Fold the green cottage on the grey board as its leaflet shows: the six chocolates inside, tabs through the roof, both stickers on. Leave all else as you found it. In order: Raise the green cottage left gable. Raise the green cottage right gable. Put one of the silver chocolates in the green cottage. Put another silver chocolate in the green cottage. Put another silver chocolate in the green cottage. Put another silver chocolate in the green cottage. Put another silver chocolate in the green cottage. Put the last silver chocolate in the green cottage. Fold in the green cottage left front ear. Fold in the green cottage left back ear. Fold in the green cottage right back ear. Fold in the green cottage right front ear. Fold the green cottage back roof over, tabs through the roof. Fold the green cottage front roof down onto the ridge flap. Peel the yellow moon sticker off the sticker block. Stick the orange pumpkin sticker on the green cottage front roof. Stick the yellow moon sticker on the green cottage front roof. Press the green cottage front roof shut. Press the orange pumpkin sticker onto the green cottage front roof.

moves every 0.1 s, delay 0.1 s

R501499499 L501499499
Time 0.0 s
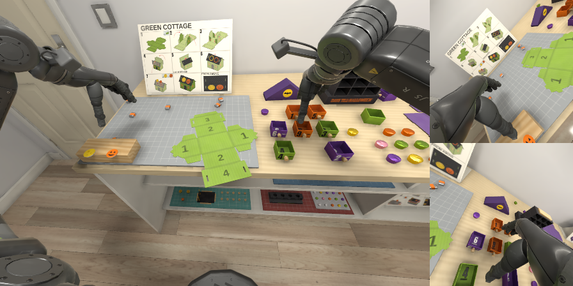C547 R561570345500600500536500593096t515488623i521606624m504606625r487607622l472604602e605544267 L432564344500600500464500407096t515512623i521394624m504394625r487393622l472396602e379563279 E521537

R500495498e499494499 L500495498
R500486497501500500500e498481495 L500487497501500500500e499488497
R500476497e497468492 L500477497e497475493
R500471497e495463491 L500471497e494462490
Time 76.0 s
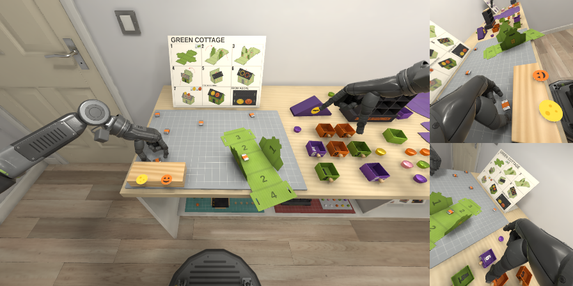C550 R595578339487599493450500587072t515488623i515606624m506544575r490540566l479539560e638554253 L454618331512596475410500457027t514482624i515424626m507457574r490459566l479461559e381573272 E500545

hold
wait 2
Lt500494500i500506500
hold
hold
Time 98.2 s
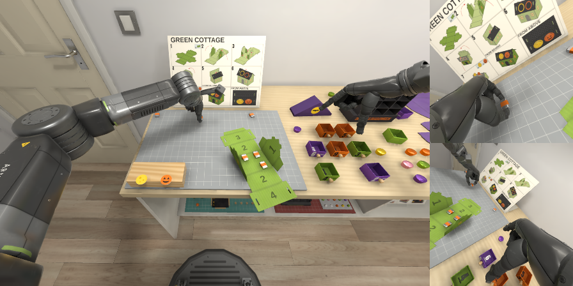C550 R595578339487599493450500587072t515488623i515606624m506544575r490540566l479539560e638554252 L489609380507600500505500400011t515472624i515435625m507457568r490460560l479460554e423560307 E500545

Lm500500497r500499497l500499498
hold
Lm500500497r500499498l500499498
L501498497
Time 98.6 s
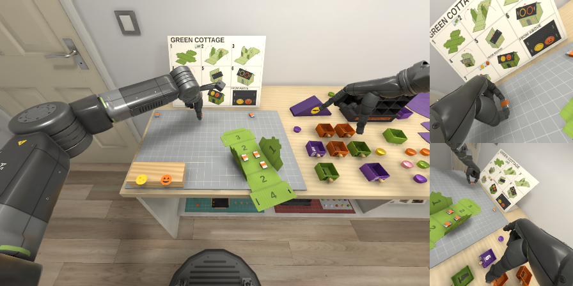C550 R595578339487599493451500587072t515488623i515606624m506544575r490540566l479539560e638554252 L489608380507600500505500400011t515472624i515435625m507456565r490459557l479459552e423559307 E500545

L508491490500498500500
L516484481501497500500m500499499r500499499l500499499
L526483471501495500500
L532488463500494500500e516492505
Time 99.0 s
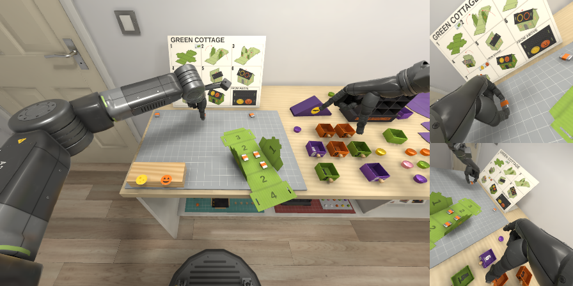C550 R595578339487599493450500587072t515488623i515606624m506544575r490540566l479539560e638554252 L495604374507600501509501400012t515472624i515435625m507456563r490458556l478458551e425558307 E500545

L536492459499494500500
L535495459500494500500
L536497460500494500500
L536499459499494500500
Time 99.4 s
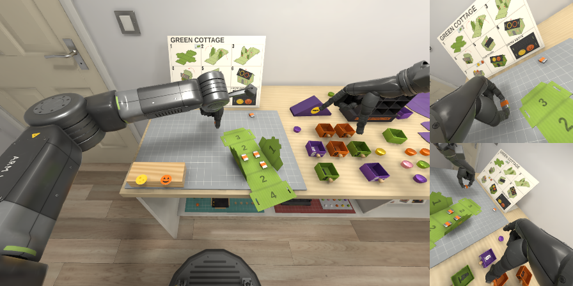C550 R595578339487599493451500587072t515488623i515606624m506544575r490540566l479539560e638554253 L510602357507600502518501402012t515472624i515435625m507456563r490458556l478458551e434556310 E500545

L536500459499494500500e535499504
L535502459500494500500e537500503
L536505459500495500500e540503501
L536509459500495500500e542505499
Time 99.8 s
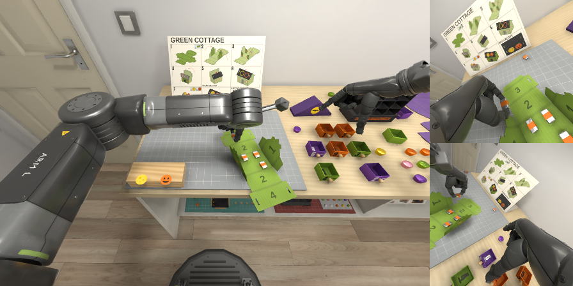C550 R595578339487599493451500587072t515488623i515606624m506544575r490540566l479539560e638554253 L525603341507600502526500403012t515472624i515435625m507456563r490458556l478458551e448557311 E500545

L534513461500494500500e543498497
L532518463499494500500e541501495
L524522472e532508494
L515525481500499500500e521520494
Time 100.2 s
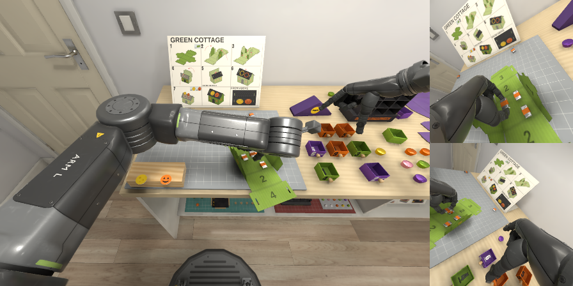C550 R595578340487599493451500587072t515488623i515606624m506544575r490540566l479539560e637554253 L538612326506600502533500406012t515472624i515435625m507456563r490458556l478458551e464559309 E500545

L506520491e510519496
L501514496
L499507499
L499504499
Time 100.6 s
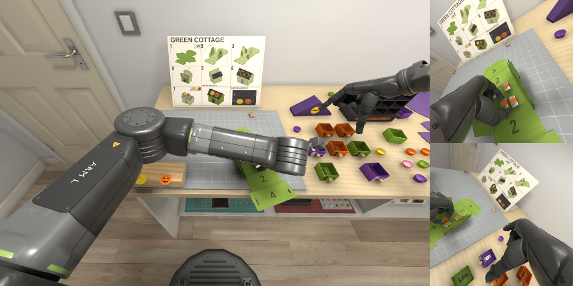C550 R595578339487599493450500587072t515488623i515606624m506544575r490540566l479539560e638554253 L539617324506600503533500406012t515472624i515435625m507456563r490458556l478458551e466564308 E500545

L499501499
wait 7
Lt501494499i501506499
Lt499500500i500501500
Lt500501500i500499500
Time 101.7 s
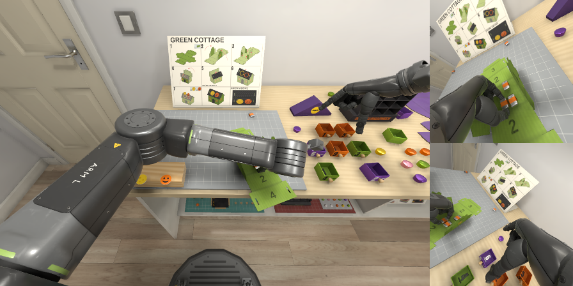C550 R595578339487599493451500587072t515488623i515606624m506544575r490540566l479539560e638554253 L539618325506600503533500406012t515472624i515434625m507456563r490458556l478458551e466564308 E500545

Lt500502500i500498500
Lt500502500i500498500
Li500498500
hold
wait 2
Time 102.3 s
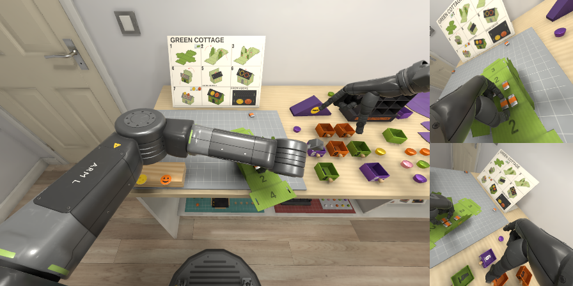C550 R595578339487599493450500587072t515488623i515606624m506544575r490540566l479539560e638554253 L539618325506600503533500406017t515475624i515431625m507456563r490458556l478458551e466564308 E500545

hold
L499496499
L499491499
L497481501t500501500m500501504r500502502l500501501
L493470503500501500500i500499500m500501506r500502506l501502505
L486462508500502500500l500502504e486470505
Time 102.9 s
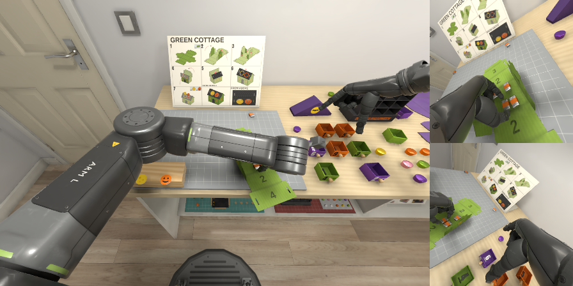C550 R595578339487599493450500587072t515488623i515606624m506544575r490540566l479539560e637554253 L538611325506600503532500405017t515476624i515431625m507457566r490459558l478459552e464561309 E500545

L477458514500503500500m499500506l501502504e476461506
L469459520500503500500m499500506r500500502l500501504e467466505
L463465523500504500500m500500502r500500502e461477503
L459471526500504500500m500500502r500500502e457483500
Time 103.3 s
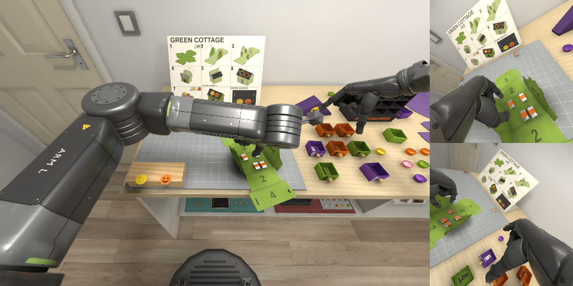C550 R595578339487599493450500587072t515488623i515606624m506544575r490540566l479539560e637554253 L529596332506600503529501404018t515476624i515430625m506457572r490460562l479461557e451548311 E500545

L457476528500503500500m500500502r500500502l501500502
L456480529500503500500r500500502
L454484530500503500500r500500502
L453487530500503500500
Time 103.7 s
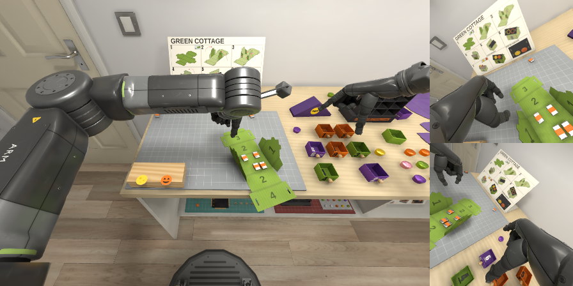C549 R595579340487599493450500587072t515488623i515606624m506544575r490540566l479539560e638554253 L512588344507600502524500403018t515476624i515430625m506457574r490460565l479461559e433545309 E500545

L453490530500503500500
L453492531500503500500
L453495531500503500500
L452498531
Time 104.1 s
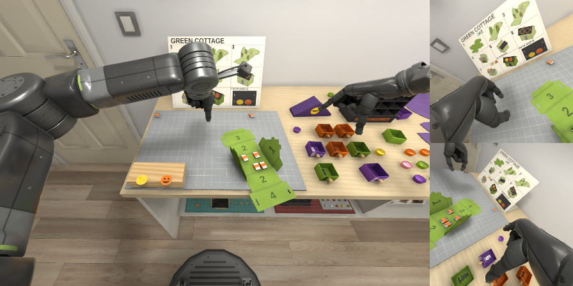C549 R595579340487599493450500587072t515488623i515606624m506544575r490540566l479539560e638554253 L493584357507600501519500402018t515476624i515430625m506457574r490460566l479461560e418546305 E500545

L452501531501502500500
L452503531
L453506530
L454508530
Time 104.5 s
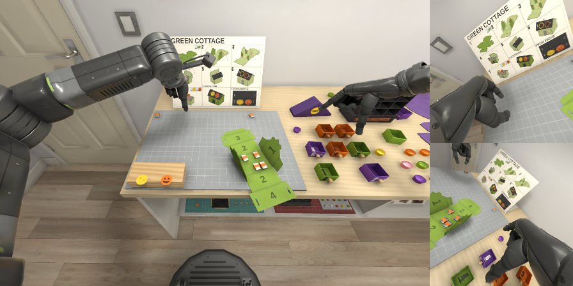C549 R595579340487599493450500587072t515488623i515606624m506544575r490540566l479539560e638554253 L474585370506600501517500401018t515476624i515430625m506457574r490460566l479461560e408549301 E500545

L454511530
L454514530e489507494
L455518529e492507496
L457522528
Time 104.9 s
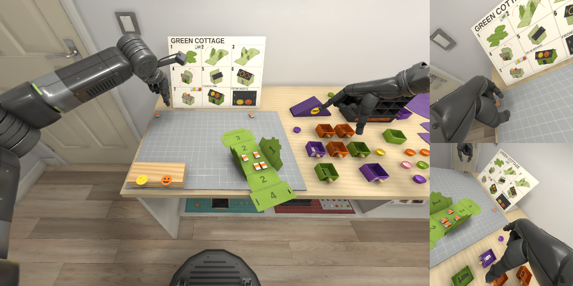C550 R595578339487599493451500587072t515488623i515606624m506544575r490540566l479539560e638554252 L453591384506600501517500401018t515476624i515430625m506457574r490460566l479461560e404551298 E500545

L460526526
L465531522
L475534515
L486528508
